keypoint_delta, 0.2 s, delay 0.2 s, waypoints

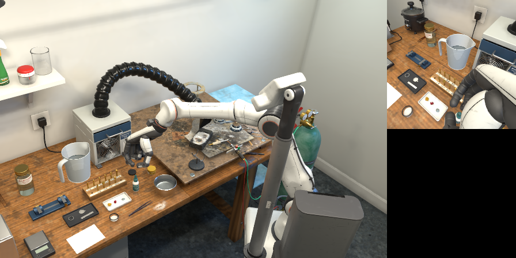R -166 1064 1203, -6 86 -51, -83 24 50, 2, tips 24 49 155, 25 84 157, 9 62 106, -14 57 94, -31 56 84. Camera 1222, 4 58 82, 100 -7 0

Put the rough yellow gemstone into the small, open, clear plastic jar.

R449531450510518536517514531t500500500i499500500m499500500r499500500l501499500
